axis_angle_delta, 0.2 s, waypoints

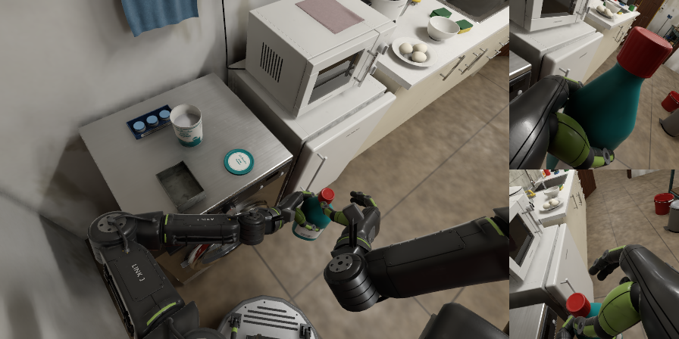R 380 -15 280, 70 31 -64, 40 -92 0, 61, tips 15 9 124, 23 85 125, 6 85 125, -10 40 66, -21 39 60. L 409 -6 119, -4 -87 -49, -100 4 1, 62, tips 14 -8 125, 20 -84 125, 3 -86 125, -13 -86 121, -28 -103 103. Camera 111 189 812, 51 0 -86, 13 -99 8

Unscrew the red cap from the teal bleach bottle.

right position: 0.0 0.1 0.0; rotation: -0.69 0.62 0.37 0.5; gripper: 6.2; thumb: 0.0 -0.1 0.0; index: 0.0 0.1 0.0; middle: 0.0 0.1 0.0; little: 0.1 0.0 0.0
left position: 0.0 0.1 0.1; rotation: 0.43 -0.18 0.88 0.2; gripper: 4.8; thumb: 0.3 -3.9 -0.8; index: 0.0 2.1 -0.3; middle: 0.1 1.4 -0.2; ring: 0.1 0.5 0.0; little: 0.0 0.0 0.0
